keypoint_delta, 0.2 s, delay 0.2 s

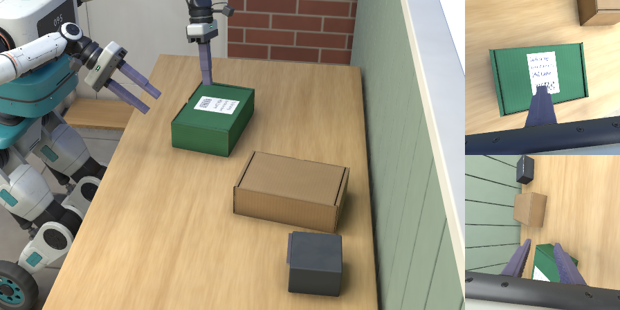R -202 899 1548, 79 56 -24, -54 83 16, 50. L -61 947 1750, 9 95 -30, -29 -26 -92, 0. Base. Camera 1869, 1 57 82, 100 -1 0

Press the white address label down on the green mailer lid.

R498493494498503498497503499 L511466580487490462510511536
